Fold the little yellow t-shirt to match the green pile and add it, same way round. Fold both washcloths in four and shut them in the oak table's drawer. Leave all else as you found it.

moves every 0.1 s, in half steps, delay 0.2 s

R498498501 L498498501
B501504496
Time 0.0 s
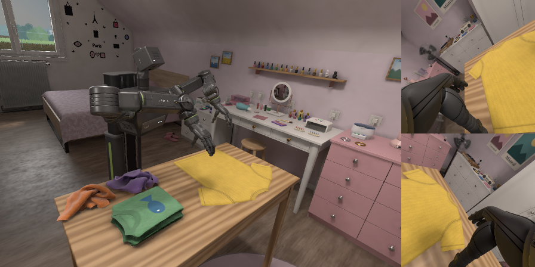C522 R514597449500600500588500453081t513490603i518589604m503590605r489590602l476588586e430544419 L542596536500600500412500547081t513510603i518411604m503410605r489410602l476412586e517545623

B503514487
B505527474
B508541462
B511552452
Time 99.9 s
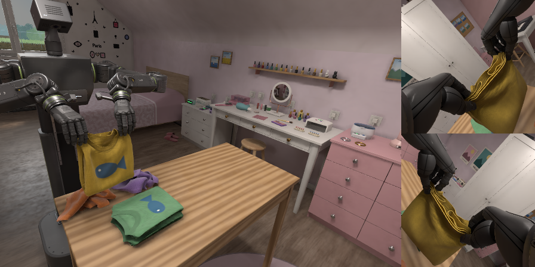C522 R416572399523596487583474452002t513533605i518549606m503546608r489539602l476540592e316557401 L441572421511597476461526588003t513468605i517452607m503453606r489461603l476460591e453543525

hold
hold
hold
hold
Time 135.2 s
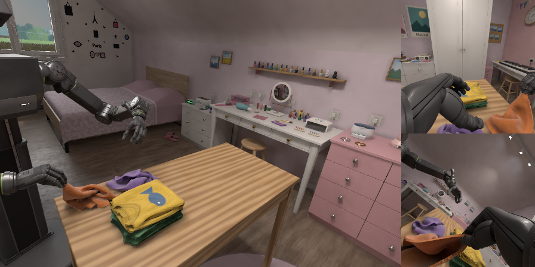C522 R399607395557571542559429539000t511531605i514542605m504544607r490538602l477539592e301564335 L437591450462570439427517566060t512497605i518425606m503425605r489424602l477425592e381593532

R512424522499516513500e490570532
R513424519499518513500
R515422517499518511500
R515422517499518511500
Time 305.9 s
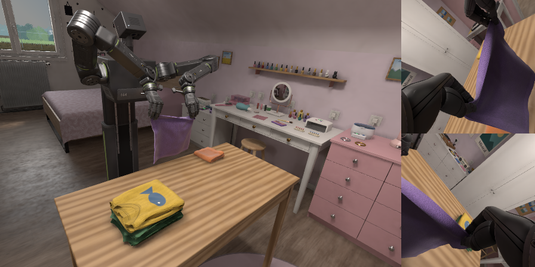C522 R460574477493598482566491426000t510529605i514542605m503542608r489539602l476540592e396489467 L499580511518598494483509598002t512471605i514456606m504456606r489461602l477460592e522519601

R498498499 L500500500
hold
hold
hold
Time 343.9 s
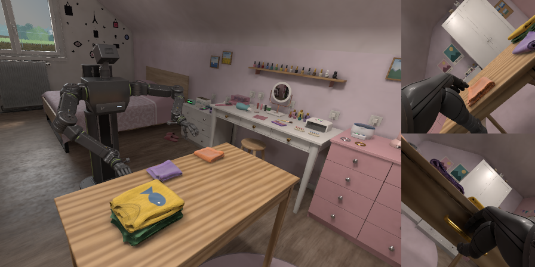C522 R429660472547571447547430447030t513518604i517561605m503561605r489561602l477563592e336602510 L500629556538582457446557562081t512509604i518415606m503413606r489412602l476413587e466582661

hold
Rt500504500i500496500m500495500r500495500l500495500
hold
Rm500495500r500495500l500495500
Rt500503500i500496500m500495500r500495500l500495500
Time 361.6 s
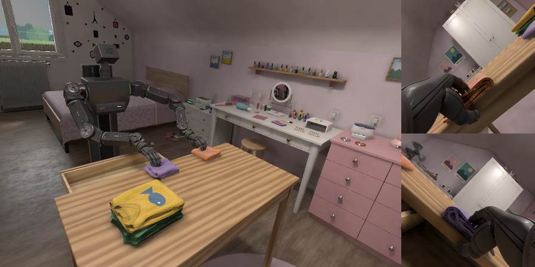C522 R459644487542578453552437442042t513517604i517572605m503571605r489574602l477568591e354625535 L515643537542578453449563558038t513483604i518432605m503432605r489434603l477434592e465595638

Ri500496500m500496500l500497500 L496500501498500501500t500499500i500502500m500503500r500503499l500502500
R495502503497502497500t501503500i500495500m500494500r500495500l500494500 L495500503495500495500t500496500i500505500m500506500r500505500l500506500
R493504506492500492500t500504500r500495500 L491502506489500490500i500505500
R490504509489500489500t500504500r500495500l500494500 L488502509484500486500t500496500r500505500l500505500
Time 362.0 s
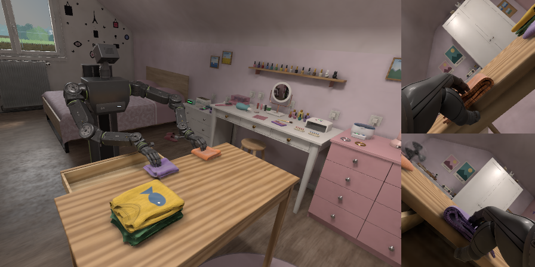C522 R459643487542578453552437442047t512509605i518569606m503569606r489570602l477569591e354624535 L515643537542578453449563558039t513485605i518433605m503433606r489435602l477434592e465595638

R488504509486500487500t500504500i500495500m500494500r500495500l500494500 L489502511481500482500t500496500i500506500m500506499r500505500l500505500
R490504509489500489500t500505500r500495500l500495500 L489502511481500484500t500496500m500506499r500505500l500505500
R490502509489500490500m500494499r500494500l500495500 L490502509484500486500t500496500i500506500m500506500r500505500l500505500
R492500508t500505499i500494499m500493499r500494499l500495500 L492500508487500489500t500496500i500507500m500506500r500506500l500505500
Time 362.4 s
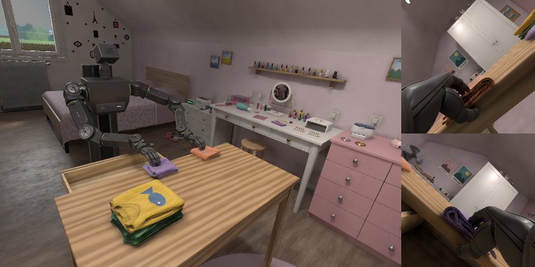C522 R459643488546573449548431446042t512513605i518568606m503566606r489566603l477562591e352627536 L514643538547571448453570553031t513480605i518436606m503437606r489439602l477441592e464600641

R491498506495500495500t500505499m500493499r500494499l500495500 L491496506t500496500i500507500m500506500r500506500l500505500e499506502
R491498506t500505500i500494500r500494499l500495500 L493494506495502495500t500496500i500508499m500507499r500506499l501505500
R493498506i500495500m500494499r500494500l500495500 L493492504t500496500i500509499m500507499r500507499l501505500
R493496506499500498500t500503500i500495500m500494499l500495500 L493494504498500499500t500495500i500509499m500507499r500507499l500505500
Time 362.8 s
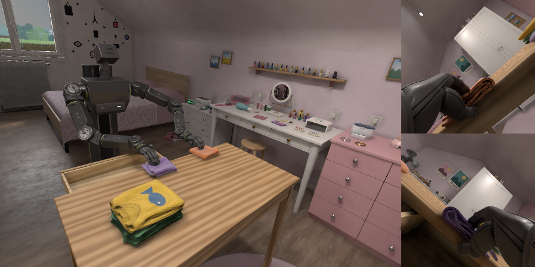C522 R458643489549568445545427449032t513519604i518564605m503562606r489561602l477556592e351629537 L514642539551564443458577548022t513476605i518441606m503441606r489443603l476447592e463603643

R493494506t500504500i500493500m500494500r500494500l500495500 L495492503498500499500t500495500m500507499l500505500
R493492504t500505500m500494500r500494499l500495500 L495494503t500494499i500508499m500507499r500506500l500505500
R493490504i500493500m500494500r500494499l500495500 Lt500493499i500509499m500507499r500506500l500505500
R493492504t500504500i500492499m500493499r501494499l500495500 Lt500493499m500507499r500506500l500505500
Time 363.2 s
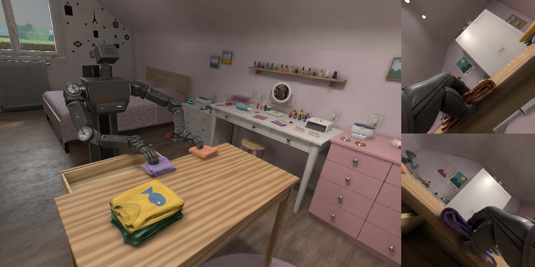C522 R457642490549567445545426450024t513522604i518561606m503558606r489557603l477551592e350630537 L513641540552562441459578546013t513472605i518447606m503446606r489449602l477453592e463603643

R495494503t500505500i500492499m500493499r501494500l500495500 L496498501t500498500i499504499m500508499r501507499l500504500
Rt500505500i500492499m500493499l500495500 Lt500495498i499507498m501504498l500501500
Rt500506499i500493499m500494499r500495500l500495500 Lt501487496i499511497m501506497r501506499
R498498501t500507499i500493499m500493499r500494500 Lt501480493i499514495m501507496
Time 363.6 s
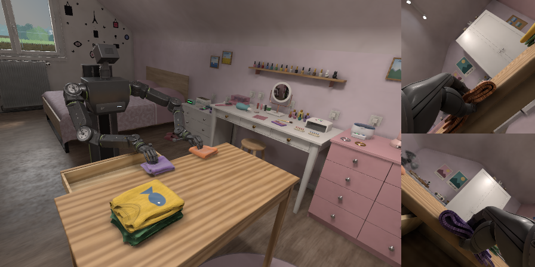C522 R456641490549567444544426450014t513527605i518554606m503553606r490551602l477545592e349630537 L513641540552562441459579546011t513472606i518449607m503449607r489454603l476459592e463603644

Rt500507499i500492499m500493499r500494499 Lt502478492i499515495m500508496r501505498
Rt500502499i500497499m501494499r500493499 Lr501506497
Rt501509498i499493498m501495498l500503500
Rt501517495i499489497m501493497l500502500 Lr500505498
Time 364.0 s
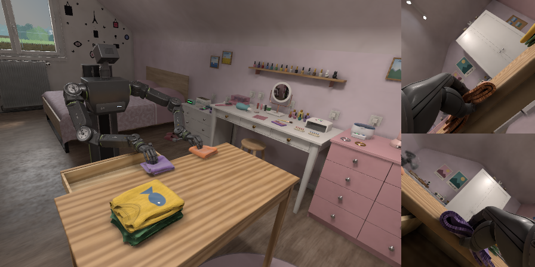C522 R456640490549567444544426450010t513528605i518552607m503550607r489547603l477540592e349630537 L513640540552561441459579546008t512471605i518451607m503450607r489455604l476458592e463603644

Rt502522492i499486495m500492496r501495498l500502500
hold
hold
hold
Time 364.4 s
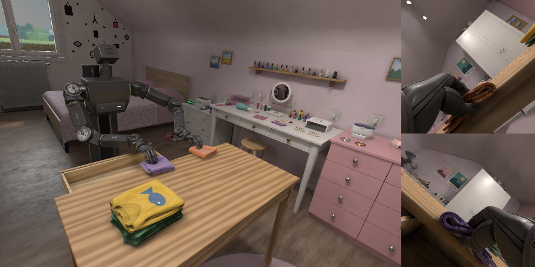C522 R456640490549567444544426450007t512530605i518551606m503549607r489545603l477542592e349630537 L513640540552561441459579546007t512470605i518451607m502450606r489456603l476458592e463603644

R496494501 L496490501502500501500
R494484502503500503500 L495480503505500503500
R493474504505500503500 L493468504505500505500
R491466505505500505500 L489460505506500507500r501504498
R489460507505500505500 L487452506508500506500
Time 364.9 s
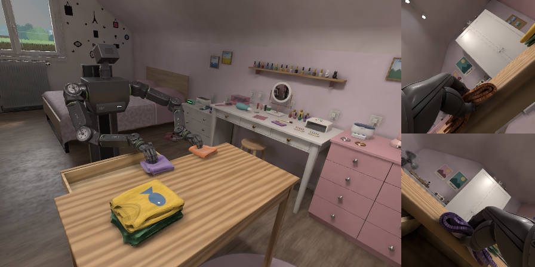C522 R456639491549568445545426450007t512531605i518551606m502549607r489544603l477542592e349630536 L512639540552563442459578547007t513470605i518451607m502450606r489457603l476458592e464602644

R488456508506500507500 L486450508508500508500
R486456508508500506500 L483450507508500508500
R483456507508500506500e497484480 L481452505508500508500
R478456504508500506500 L473452501508500508500m501507497
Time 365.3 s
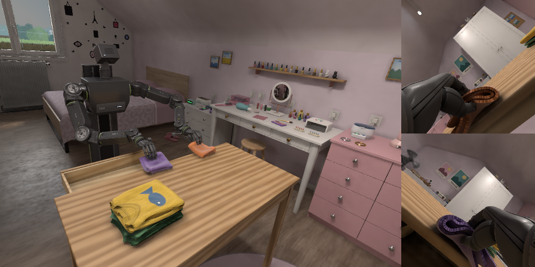C522 R455633491547571447547429447006t513531605i518551606m502549607r489543602l477542592e348629535 L511632541549567444456574550007t513470605i518451607m502450606r489459602l476458592e465597647

R475454500508500506500 L465452495510500508500
R468452496506500507500 L455452487510500508500e507456494
R462452491508500506500 L446450477510500508500e506454484
R454452483508500506500 L440452469510500508500
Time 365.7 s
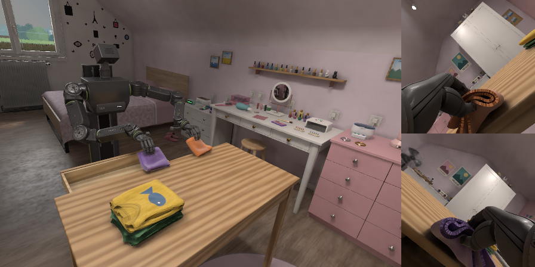C522 R452627492544575450550433444006t513531605i518551606m502549607r489543602l477542592e347627531 L507625541546572448452570554007t513470605i518451607m503451606r489459602l476458592e466591649

R448452477508500506500 L434454462511500510500
R443456472508500506500 L429460459511500510500
R440462469508500506500 L426468456511500510500
R440472469508500506500 L426478456508502508500e497480449
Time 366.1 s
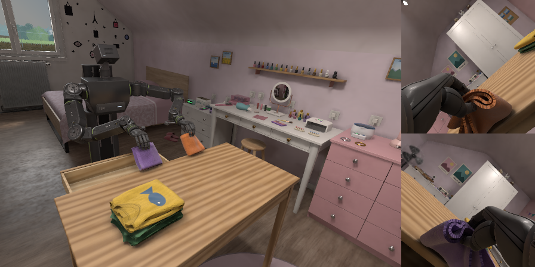C522 R445620490542578453552438442006t513531605i518550606m502549607r490543602l477542592e343625527 L498618537543576452449564557007t513470605i518451607m503451606r489459602l476458592e467584646

R439480467506502507500 L426486456508502508500e495482443
R439490467506502507500 L426492456508500506500e493488444
R439496467506500507500 L425498454508500506500e492490438
R437498465505500505500e448492475 L425500452
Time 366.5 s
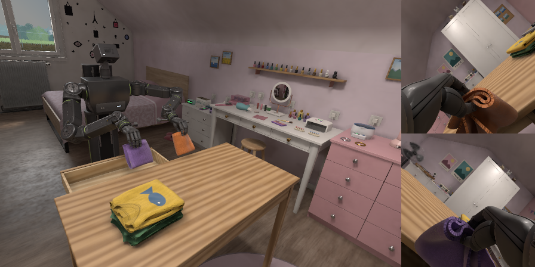C522 R436615485539581456554442439006t513531605i518550606m502549606r490542602l477542592e337623523 L486615530539581456447559561007t513470605i518451607m503451606r489459602l476458592e467581639

R436502461505500505500 L424502450505500505500
R433504460505500505500 L424504450505500505500
R435506459 L424508450505500505500
R438508461505500505500 L428508449505500505500
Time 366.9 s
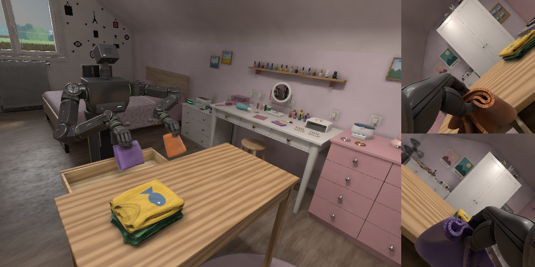C522 R426615479536584459555445437006t513531605i518550606m502549606r490542602l477542592e329623519 L475615522537583459445555562007t513470605i518451607m503451606r489459602l476458592e465579630

R442510460 L431510450
R444510463505500503500 L433510452503500505500
R449510464503500503500 L438510455503500503500e471502437
R454512467503500503500 L443512457503500503500
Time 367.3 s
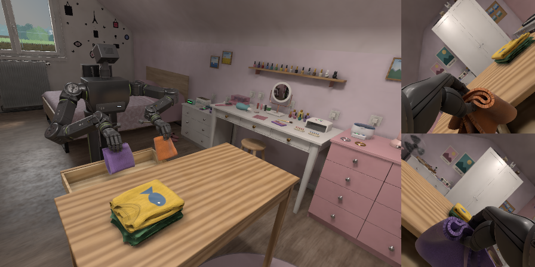C522 R416617473535585461557448436006t513531605i518550606m502549606r490542602l477542592e320622516 L464617514535585461444552564007t513470605i518451607m503451606r489459602l476458592e461580619

R461516469503500503500 L448516460503500503500
R464522473503502503500 L455520463503500503500
R468526473503502503500 L458526466503500503500
R471530479503500503500 L463530469
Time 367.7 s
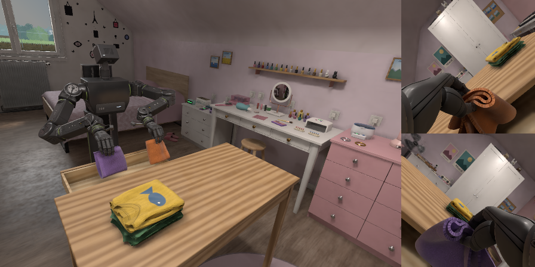C522 R409620467533587463558450435006t513531605i518550606m502549606r490542602l477542592e313621515 L455620507533587463443550565007t513470605i518452607m503451606r489459602l476458592e457581610

R476530480503500503500 L466532472502500501500
R479528483 L470528475502500501500
R482526486502500501500 L473526478
R487516491
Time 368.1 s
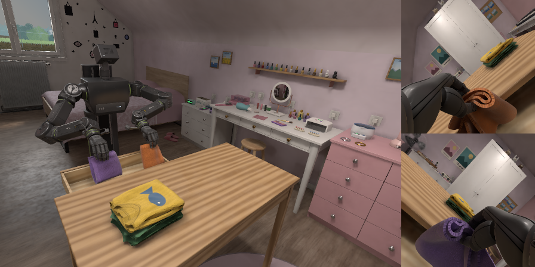C522 R405624463532588464558452434006t513531605i518550606m502549606r490542602l477542592e309621515 L449624502532588464442548566007t513470605i518452607m503451606r489459602l476458592e452584603

R493508496 L490508494
hold
hold
hold
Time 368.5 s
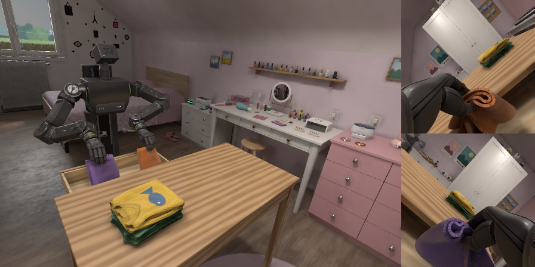C522 R403627462531588465558453434006t513531605i518550606m502549606r490542602l477542592e307622515 L446627499532588465442547566007t513470605i518452607m503451606r489459602l476458592e449586599

hold
hold
hold
R501496504 L501498504501500502500
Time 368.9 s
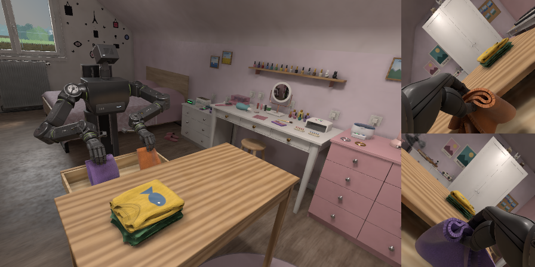C522 R403628462531588465559453434006t513531605i518550606m502549606r490542602l477542592e307622516 L446627499532588465442547566007t513470605i518452607m503451606r489459602l476458592e449586599

hold
L501498504
R501498504
hold
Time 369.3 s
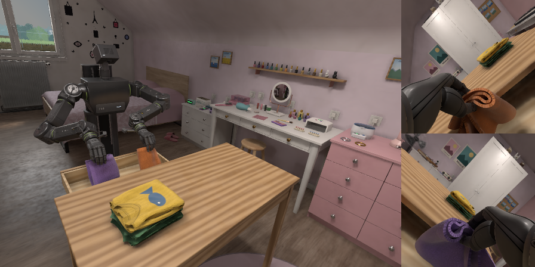C522 R403627462531588465559453434006t513531605i518550606m502549606r490542602l477542592e307622515 L446628500531588465441547566007t513470605i518452607m503451606r489459602l476458592e449586599

hold
hold
hold
hold
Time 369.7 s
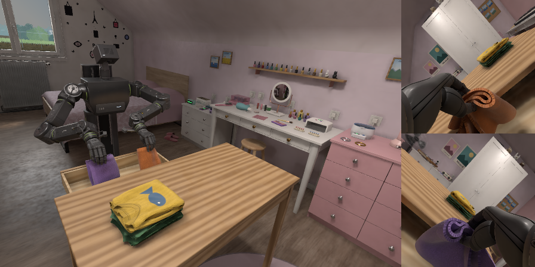C522 R403627462531588465559453434006t513531605i518550606m502549606r490542602l477542592e307622516 L446627500531588465441547566007t513470605i518452607m503451606r489459602l476458592e449586599

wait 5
R501504496 L504504501
R501510489e503494497 L510510497
R502516483 L513518494
R499520482 L514522492
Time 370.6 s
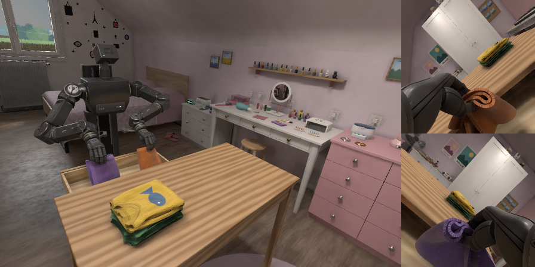C522 R403628462531588465558453434006t513531605i518550606m502549606r490542602l477542592e307622516 L446628500531588465441547566007t513470605i518452607m503451606r489459602l476458592e449586599

R499526482 L513526494e491512490
R497528482 L513528494e492512494
R498530484 L512530497e492514494
R496532486 L510532497e493516496
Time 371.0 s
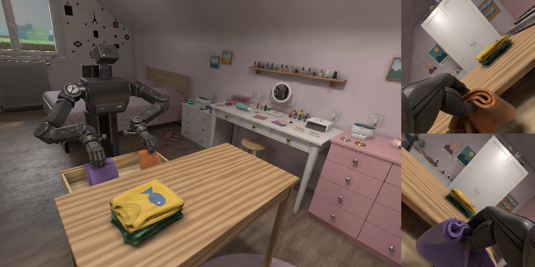C522 R403631458531588465559453434006t513531605i518550606m502549606r490542602l477542592e307621515 L448631498531588465441547566007t513470605i518452607m503451606r489459602l476458592e449588599

R496532493 L504534501
R496534499 L501534504
R491534506 L494534510
R487532514501500502500 L490532515
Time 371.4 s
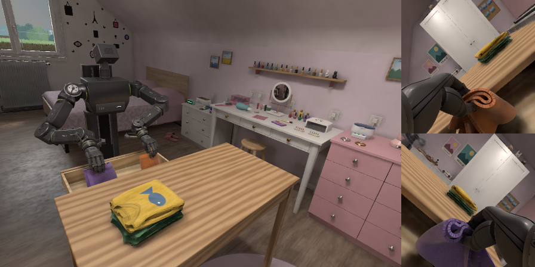C522 R403636456531588465559453434006t513531605i518550606m502549606r490542602l477542592e307622516 L450636497531588465441547566007t513471605i518452607m503451606r489459602l476458592e448590598

R483530521 L483532521502500501500
R480530524503500503500 L480530524
R480528526 L478528525503500503500
R482526526505500503500 L477526523503500503500
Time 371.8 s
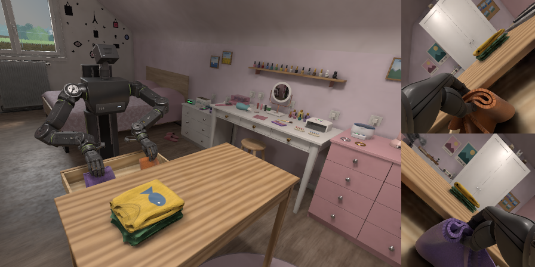C522 R401642457531589465559454434006t513531605i518550606m502549606r490542602l477542592e305625518 L448642499531588465441547566007t513471605i518452607m503451606r489459602l476458592e447593599

R484524527505500503500 L479524520503500505500
R484522527505500505500 L479522520505500505500
R486518526 L480520518e498504501
R488516524503500505500 L480516518505500503500
